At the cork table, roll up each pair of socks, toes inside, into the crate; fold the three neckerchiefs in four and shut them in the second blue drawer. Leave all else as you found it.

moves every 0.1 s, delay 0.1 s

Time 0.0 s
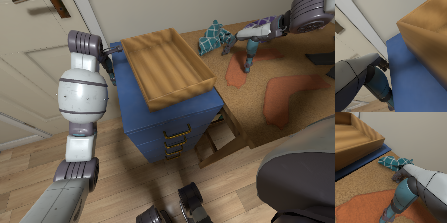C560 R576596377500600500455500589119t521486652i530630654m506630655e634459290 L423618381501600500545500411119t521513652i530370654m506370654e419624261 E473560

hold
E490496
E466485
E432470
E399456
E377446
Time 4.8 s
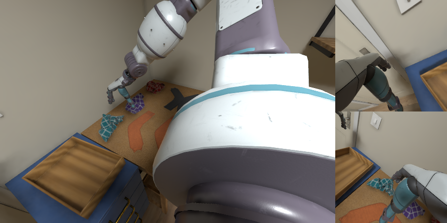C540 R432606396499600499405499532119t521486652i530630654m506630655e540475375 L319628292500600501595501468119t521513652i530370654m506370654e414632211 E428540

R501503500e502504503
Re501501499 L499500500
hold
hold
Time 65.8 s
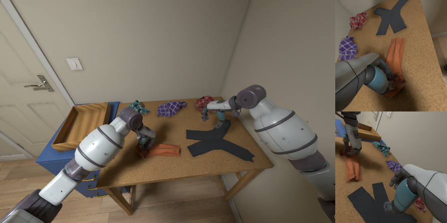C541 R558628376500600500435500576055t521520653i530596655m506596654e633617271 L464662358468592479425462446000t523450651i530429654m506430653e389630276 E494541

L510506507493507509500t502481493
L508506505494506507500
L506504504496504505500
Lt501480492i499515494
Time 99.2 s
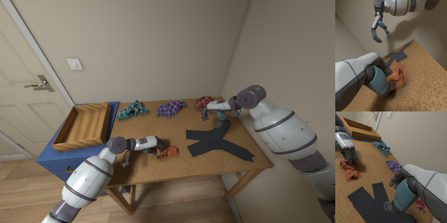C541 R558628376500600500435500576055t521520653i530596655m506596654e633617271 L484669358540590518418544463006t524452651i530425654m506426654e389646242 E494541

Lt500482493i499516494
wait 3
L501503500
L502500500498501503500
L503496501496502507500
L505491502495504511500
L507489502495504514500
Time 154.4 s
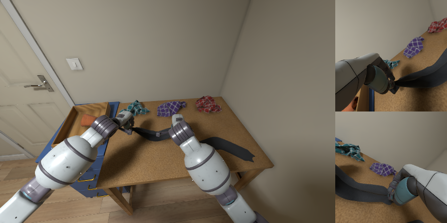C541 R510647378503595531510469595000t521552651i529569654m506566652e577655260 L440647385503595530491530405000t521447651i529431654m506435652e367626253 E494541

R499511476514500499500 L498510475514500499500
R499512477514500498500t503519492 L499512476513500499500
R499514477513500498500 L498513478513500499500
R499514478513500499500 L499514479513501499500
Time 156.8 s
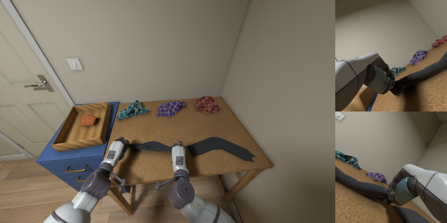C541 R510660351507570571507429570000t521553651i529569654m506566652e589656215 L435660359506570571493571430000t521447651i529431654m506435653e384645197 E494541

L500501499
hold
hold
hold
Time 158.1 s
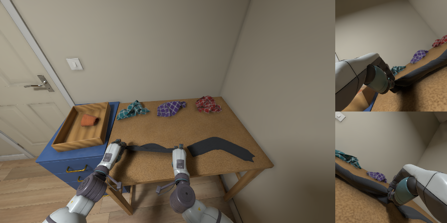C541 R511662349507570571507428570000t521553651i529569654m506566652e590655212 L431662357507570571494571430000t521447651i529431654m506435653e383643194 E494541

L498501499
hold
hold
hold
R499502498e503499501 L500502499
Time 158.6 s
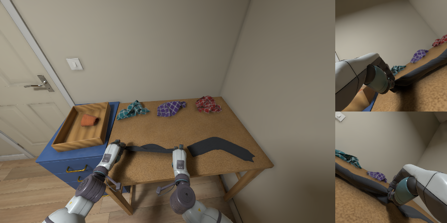C541 R511663348507570571507428570000t521553651i529569654m506566652e590655212 L430662357507570571494571430000t521447651i529431654m506435653e383643193 E494541

R499504496 L502504497
R498506495501500499500 L503506496
R497506493 L503506495501500501500
R497505492 L502505493
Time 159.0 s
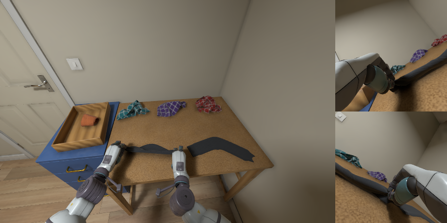C541 R511664347507569572506428569000t521553651i529569654m506566652e591655211 L431664356507570571494571430000t521447651i529431654m506435653e385644192 E494541

R497504492 L502504492
R498503492 L501503492
R498503492 L501503492
R498502491 L501502490
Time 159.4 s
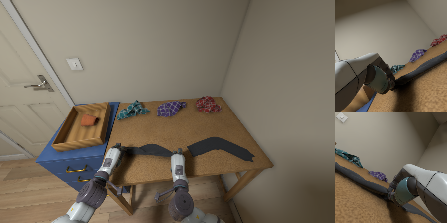C541 R510666344508569572506428569000t521553651i529569654m506566652e590655208 L432666353506569572493572431000t521447651i529431654m506435653e388645188 E494541

R497502491 L502501490
R498501493 L502500492
R499500495 L501500494
hold
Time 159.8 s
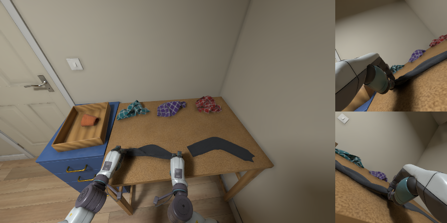C541 R509666341508569572506428569000t521553651i529569654m506566652e590654206 L432666349507569572493572431000t521447651i529431654m506435653e390645184 E494541

hold
hold
hold
R500500500499500501500 L500500500499500500500t503482493
R500499500498500501500t502512495i500490496m500498499 L500499500498500500500t502488496i500512496m500501499
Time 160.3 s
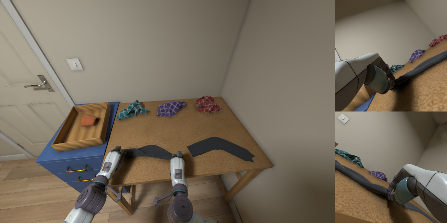C541 R509666340507569572506428569000t521553651i529569654m506566652e590654205 L432666349507570572493572431000t521447651i529431654m506435653e390644183 E494541

R500498500497500500500t501499500i500499499m500504501 L500498500497500500500t501501500i500502499m500495501
R500498500496500500500t501492502i500503501m500506502 L500498499496500500500t500508502i500499500m500495502
R499498499496500501500t500487502i500507501m500510502 L500498499496501500500t500513502i500494500m500491502
R499498499496500501500t500490502i500505501m500505501 L500498499496501500500t500510502i500496501m500496501
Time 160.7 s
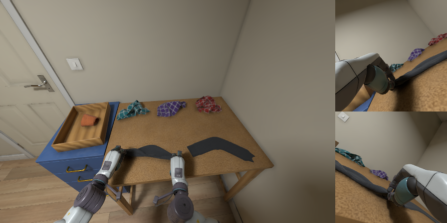C541 R509666340507573568507431572001t521549652i530570654m506570654e590655205 L432666348506573568493569428000t521451652i529431654m506430654e385642185 E494541

R500498498496500501500t500493501i500505500m500505500 L500499498496500500500t500507501i500495500m500495500
R500499497495500500500t500498500i500501500m500501500 L500499496496500500500t500501500i500499500m500499500
R499499491493500501500t500496500i500504500m500504500e501500500 L500499490493500501500t500504500i500496500m500496500e472482507
R498498484489500501500t500499500i500501500m500501500e500500498 L499498482489500501500t500501500i500499500m500499500e462474509
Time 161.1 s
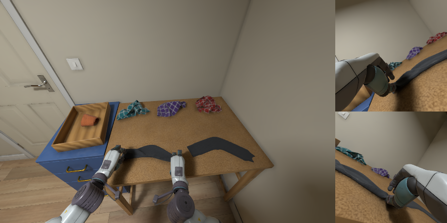C541 R508666339506577564508436577015t521540653i530576655m506576654e589655206 L432666347507576564493565424013t521459653i530426654m506425654e378639188 E494541

R498498478487500501500t500496500i500505500m500504500e498500495 L497498475486500501500t500504500i500496500m500496500e458468508
R497498477486500501500t500498500i500502500m500502500e496500495 L496498473486500501500t500501500i500499500m500499500e461467508
R499498484488499501500t500495500i500505500m500505500 L496497482488501502500t500505500i500495500m500495500e467471513
R502496495490497500500t500498500i500501500m500502500 L497496494490502501500t500501500i500498500m500499500e474478519
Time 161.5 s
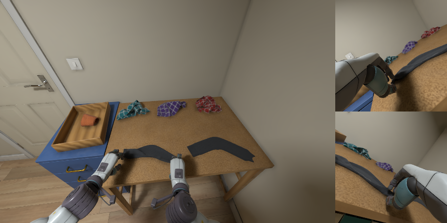C541 R507665330504587549508450586022t521537653i530579655m506579654e589655204 L431665337505587550492550414019t521462653i530422654m506422654e363627191 E494541

R506494503492496500500t500496500i500504500m500504500 L498495501492502501500t500504500i500495500m500495500e477481522
R509490505493496500500t500499500i500501500m500501500 L498492503493502501500t500501500i500499500m500499500e478481522
R511485505493496500500t500495500i500505500m500505500 L497488502493502501500t500505500i500496500m500495500
R514483505493496500500t500498500i500502500m500501500 L497486501493502501500t500502500i500499500m500499500
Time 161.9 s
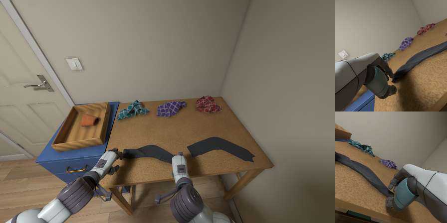C541 R510662329502592540504460592029t521533653i530583655m506583654e592654209 L430663336505592540488540409026t521465653i530419654m506419654e354619198 E494541

R517479509493495500500t501495500i500505500m500504500 L498483501493502501500t500505500i500496500m500496500
R519477511493495500500t501499500i500501500m500501500 L499482502493502501500t500501500i500499500m500499500
R522474514493496500500t500496500i500504500m500505500 L498479503493503501500t500504500i500496500m500496500
R525472516493496500500t500499500i500501500m500502500e523489535 L498477503493503501500t500501500i500499500m500499500
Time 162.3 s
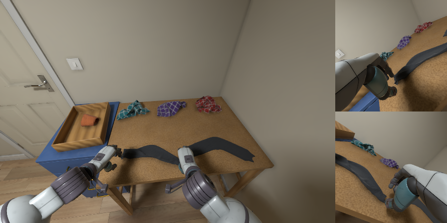C541 R517654333500595531497469595036t521530653i530586655m506586654e599653218 L429656336504595531485531406033t521469653i530416654m506415654e347611207 E494541

R528469520493496500500t500495500i500505500m500505500e527486540 L498475503493502501500t500504500i500495500m500496500
R530468522494496500500t500498500i500501500m500501500e526484541 L499475504494502500500t501501500i500499500m500499500
R526474520495497500500t500495500i500504500m500504500 L500479503495502500500t501505500i500496500m500496500
R518480515496498500500i500503500m500503500 L500484502496501500500t500506500i500495500m500495500
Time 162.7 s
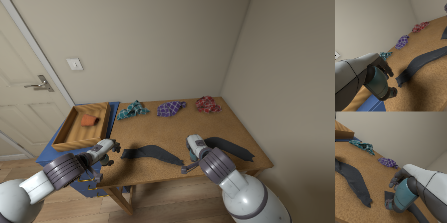C541 R528642340498597522492478597043t521526653i530590655m506590654e609647233 L429646337505597522481523404039t521471653i530412655m506412654e341603215 E494541

R509488508498499500500 L500491500m500495500
Lt500503500
hold
R500500500500500500500
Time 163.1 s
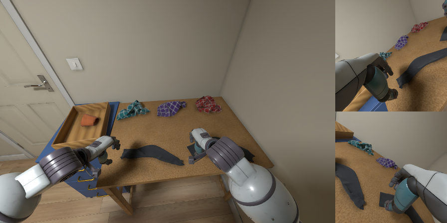C541 R532638343498598520490480598049t521523653i530593655m506593654e612645240 L429643337504598519481520404049t521477653i530407655m506407654e340601219 E494541

hold
hold
hold
hold
R495503504499502500500t500502500i500497500m500497500 L501503508499497500500t500498500i500501500m500501500
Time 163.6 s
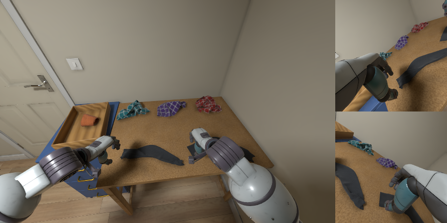C541 R532638343498598519490480598049t521523653i530593655m506593654e612645240 L429643337504598519481520404049t521477653i530407655m506407654e340601219 E494541

R489507509499505500500t501505500m500499500 L503506516497494500500t500493500i500504500m500502500
R483512514498508500500t500502500i500499500 L505510524496490500500t500496500i500503500m500503500
R480514516497510500500t500504500i500497500m500497500 L505512528495488501500t500496500i500505500m500505500
R480516515497510500500t500504500i500495500m500493500 L505514527495486501500t500497500i500505500m500505500e529534532
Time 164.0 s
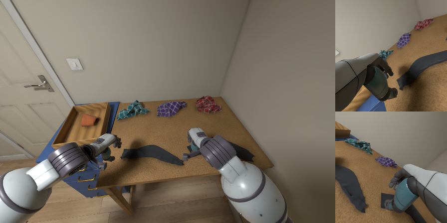C541 R528641346499598518496482598044t522527653i530590655m506592654e605648244 L430645343503599516488517402042t521472653i530410655m506409654e345609224 E494541

R482517514498510500500t500505500i500493500m500490500 L505514525495486501500i500505500m500505500
R484519511498510500500t500507500i500492500m500489500 L505515522495487500500t500497500i500505500m500505500
R486520509497511500500t500509500i500491500m500489500 L505517520495487500500t500496500i500505500m500505500
R488520507497511500500t500510500i500489500m500490500 L504518517495486501500i500505500m500505500
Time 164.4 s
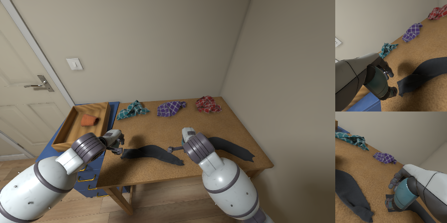C541 R521648352501599514511486598031t522531653i530584655m506582654e591654248 L432651353501600509507509401034t522470653i530415655m506415654e357622236 E494541

R490521506498510500500t500503500i500495500m500495500e479506501 L503518514495487501500t500496500i500504500m500504500
R492523504499506500500t500503500i500494500m500495500e489504497 L502519511497491501500t500496500
R495525502499503500500t500503500i500494500m500495500e496503493 L502520509t500496499i500503499
R496527500m500495500e500503489 L502522506500499500500t499500500i500501500
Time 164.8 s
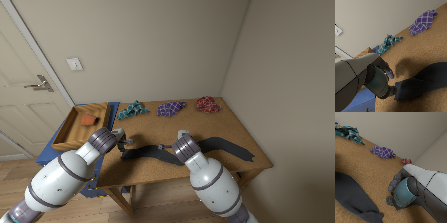C541 R516656354502599510524490597015t522539653i530575655m506573655e582656249 L433659358500600502524502403025t522465653i530421655m506420654e367630244 E494541

R496527499t500504500i500494500m500495500 L501521505500500500500t500499500
R497523499t499504500i500494500m500495500 L501519504t500495499i500503499m500502499
R499517500t499504500 L501513502t500499500i500499500m500501500
R500509501t500505500 L500507501
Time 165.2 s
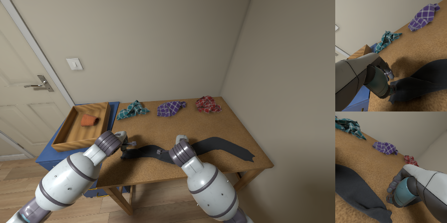C541 R515667354503600509525490596004t522543653i530568655m506567655e581657245 L434667361499600501525501403021t522463653i530422654m506421654e370632244 E494541

Rt500505500
Rt500505500 Lm500499500
Ri500499500
Rt501508498i500494498m500497499 L500501499
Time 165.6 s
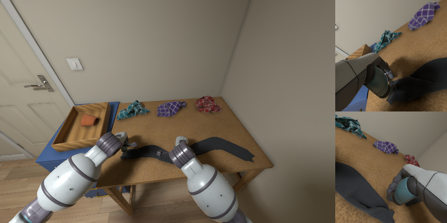C541 R515669354502600510524490596000t521548653i530565655m506565655e582657244 L434669361499600502525502403021t521463653i530421654m506421654e370633243 E494541

Rt502516494i499488495m500494497 L500502499
Rt502514495i499490496m500495498 L500502500
Rt501509497i499493497m500499499 L500503500
Rt501501499i500497499m500501501 L500503500
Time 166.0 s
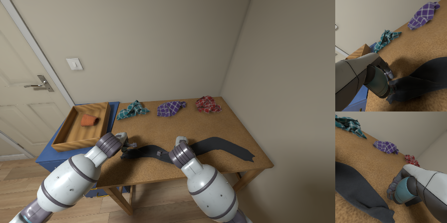C541 R515669354502600510524490596000t521552653i529564655m506561653e582657244 L434669361499600502525502403022t521463653i530421654m506421654e370633243 E494541

Rt500499499i501499499m500502500 L500504500
Rm500501500 L500503500
Rm500501500 L500503500
R500500500 L500504500
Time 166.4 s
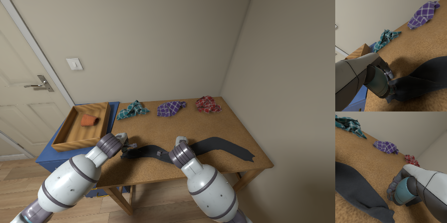C541 R515669354502600510524490596000t521549652i530564654m506563653e582657244 L434670361499600502525502403022t521463653i530421654m506421654e370633243 E494541

Rt501502500
Ri500498500 Lt500501501
hold
hold
Ri499498499
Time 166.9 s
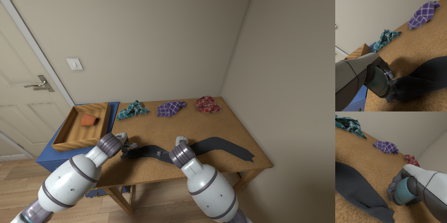C541 R515669354502600510524490596000t521550652i531564655m506563654e582657244 L434670361500600501525501403021t521462653i530421654m506421654e370633243 E494541

Rt501503500i499497499 L500503500t501502500
Lt501498500i500501500m500501500
Lt501499500i501500500m501500500
L499502499t501492498i500504499m500502499
L499503499t502483495i500510497m500505498
Rt501502499i500498499 L500503499t503475491i499515495m500508497
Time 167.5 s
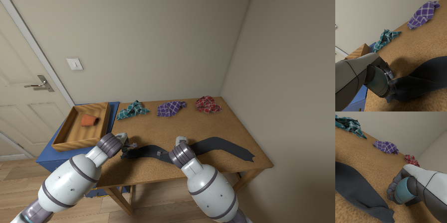C541 R515669354502600510524490596000t521550653i530564655m506563654e582657244 L434670361499600501524501403020t521461653i530422654m506421654e370633243 E494541

L500502499
Lt502487496i500508498m500505499
L500501499
L500502499i500510497m500502500
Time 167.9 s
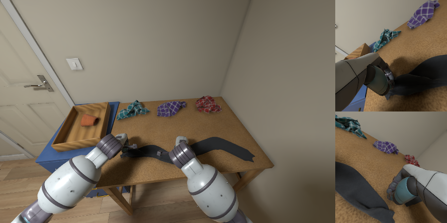C541 R515669354502600510524490596000t521550653i530565655m506563654e582657244 L434671360499600502525502403000t522446648i530429652m506429651e370633242 E494541

L500503499t502489496i499512496m500503500
Lt502488495m500504499
Li499511496
L500503499t502489496m500504499
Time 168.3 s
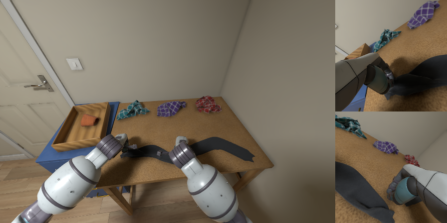C541 R515669354502600510524490596000t521550653i530565655m506563654e582657244 L434671360499600502525502403000t522443648i529431653m506430652e370634241 E494541

Li500511496
hold
L500503500t503488495i500512496m501505498
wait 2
R499500499 L501498499500500500500t502487495
R499501497 L501493499501500501500
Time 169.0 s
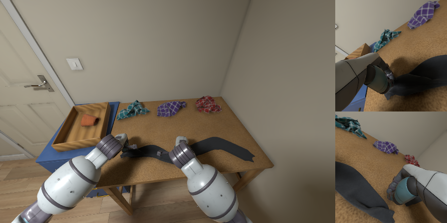C541 R515669354502600510524490596000t521550653i530565655m506563654e582657244 L434671360499600502525502403000t522443649i530431653m506431653e370634241 E494541

R498501495 L501485498502500501500i499512495
R498501493 L502481498503500501500i499513495m500506498
R498500492 L502480496503500501500
R497501491 L502482495503500501500
